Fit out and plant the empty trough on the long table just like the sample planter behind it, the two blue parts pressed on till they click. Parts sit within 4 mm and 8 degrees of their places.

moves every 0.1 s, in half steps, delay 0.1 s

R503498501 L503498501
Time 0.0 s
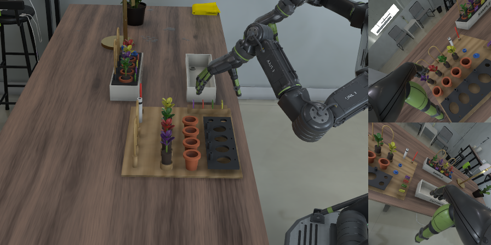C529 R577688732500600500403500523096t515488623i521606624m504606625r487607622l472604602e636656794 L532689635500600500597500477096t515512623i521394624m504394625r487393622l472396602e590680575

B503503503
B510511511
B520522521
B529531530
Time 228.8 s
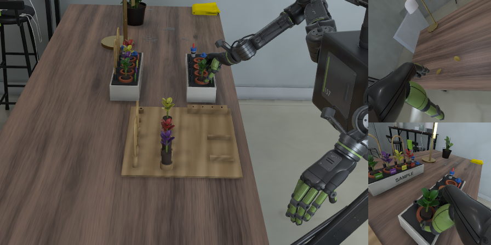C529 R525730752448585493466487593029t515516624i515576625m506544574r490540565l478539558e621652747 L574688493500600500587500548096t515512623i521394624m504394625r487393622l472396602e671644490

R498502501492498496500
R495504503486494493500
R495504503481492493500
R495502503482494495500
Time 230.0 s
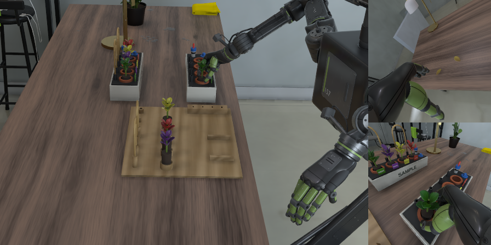C529 R525730752454586478461502592029t515517624i515576625m506544574r490540566l478539559e621649746 L574688493500600500587500548096t515512623i521394624m504394625r487393622l472396602e671644490

Rt500505500
Rt500504500i500496500
Rt500499500i500496500
Rt500503499
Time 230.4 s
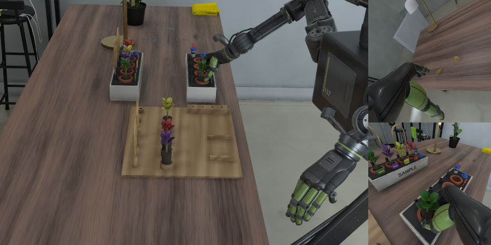C529 R525730752454586478461502592022t515521625i515572626m506544574r490540566l478539559e621649746 L574688493500600500587500548096t515512623i521394624m504394625r487393622l472396602e671644490

Rt501507499i501493499m500500497r500500497l501501498
hold
Rm500500497r500500497l501501497
Rm500500497r500500497
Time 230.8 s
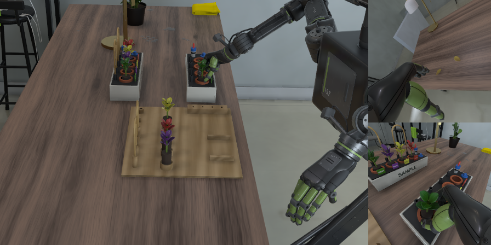C529 R525730752454586478461502592022t515520625i516571626m506544572r490540563l479540557e621649746 L574688493500600500587500548096t515512623i521394624m504394625r487393622l472396602e671644490

Rm500500497l500500498
Rm500500497r500500497l500500498
hold
R499500498500496500500m500500497r500501498l500501498
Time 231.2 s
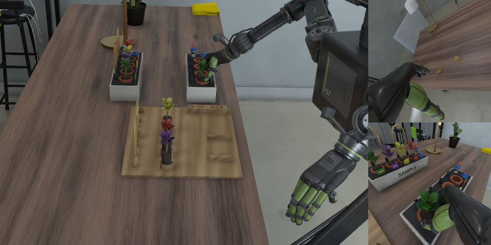C529 R525730752454586478461502592022t515520625i516571626m506544568r490540560l479540554e621649746 L574688493500600500587500548096t515512623i521394624m504394625r487393622l472396602e671644490

R500498500500488500500
R500498500500484500500
R500498500500484500500m500501498r500501499
R498498501500488500500
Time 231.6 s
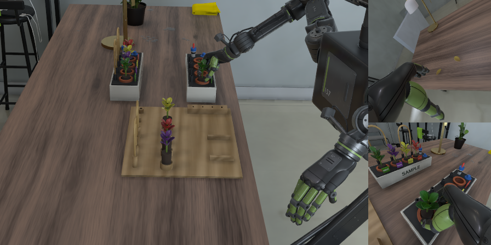C529 R525730752456586474453502588022t515520625i516572626m506544565r490541559l478541553e622648746 L574688493500600500587500548096t515512623i521394624m504394625r487393622l472396602e671644490

hold
hold
hold
hold
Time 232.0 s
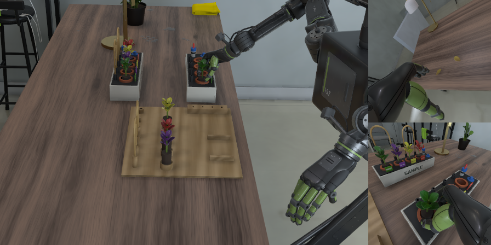C529 R525730753457586472450502586023t515520625i516571626m506545564r490542558l478541553e622647746 L574688493500600500587500548096t515512623i521394624m504394625r487393622l472396602e671644490

hold
R501500497
hold
R500500500
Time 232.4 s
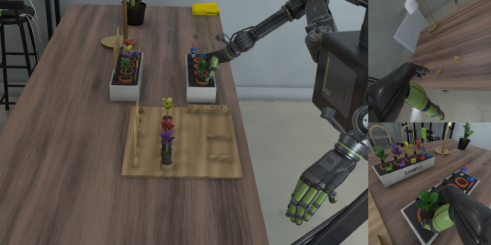C529 R525731752456586472450502587023t515520625i516572626m506545564r490542558l478541553e622647746 L574688493500600500587500548096t515512623i521394624m504394625r487393622l472396602e671644490

hold
hold
Rr500501499
Rt500505499i500496499m500499503r500500501l500500501
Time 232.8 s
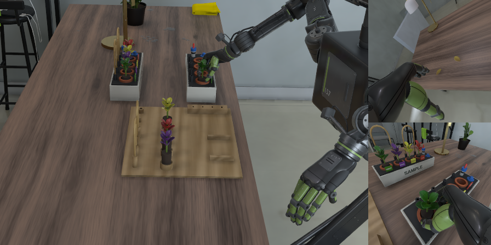C529 R525731752456586472450502587023t515520625i516571626m506545564r490542558l478541553e622647746 L574688493500600500587500548096t515512623i521394624m504394625r487393622l472396602e671644490

Rt500500499i500501499m500499507r500500502l500500503
Rt499497500i499505500m500499509r500498506l500499504
Rt499496500i499505500m500500507r500500504l500500503
Rr500500504l500500502
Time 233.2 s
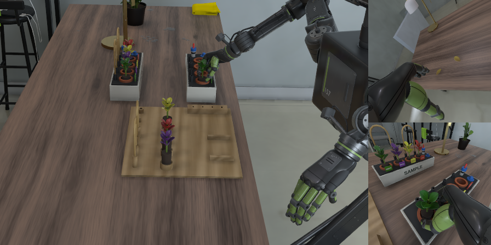C529 R525731753457586472450502587025t515519624i515574625m506543572r490541562l478540556e622647746 L574688493500600500587500548096t515512623i521394624m504394625r487393622l472396602e671644490

Rr500500502l500500502
Rr500500502
hold
Rr500499501l501499501
